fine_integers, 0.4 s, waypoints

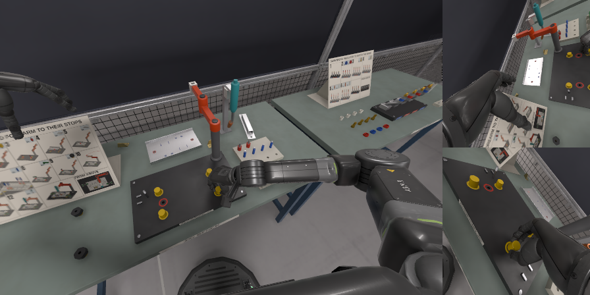R 375 -47 43, 3 3 -100, 70 71 4, 15, tips 15 30 124, 23 60 125, 5 60 125, -10 43 56, -22 42 51. L 451 362 371, 0 0 -100, -82 57 0, 96, tips 15 12 123, 21 -106 124, 4 -106 125, -13 -107 122, -28 -104 102. Base. Head -9 47. Camera 72 -11 613, 67 -11 -73, -15 -99 0
37480,-4713,4272,11867,28926,569,1516,1494,3000,12417,2318,6031,12545,526,6002,12504,-1002,4267,5596,-2207,4185,5077,45110,36248,37073,-14484,27854,-45,9600,1505,1199,12309,2109,-10566,12423,399,-10619,12530,-1253,-10690,12154,-2812,-10439,10221,0,0,0,-1554,8194

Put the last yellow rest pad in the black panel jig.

37465,-4805,3398,11874,28921,567,58,1573,4996,11730,2164,5033,12216,571,5065,12089,-1014,4290,5592,-2142,4194,5136,45095,36227,37086,-14483,27851,-26,9600,1505,1199,12309,2109,-10565,12424,399,-10619,12530,-1253,-10690,12154,-2812,-10439,10221,4,-4,-1,-1554,8191
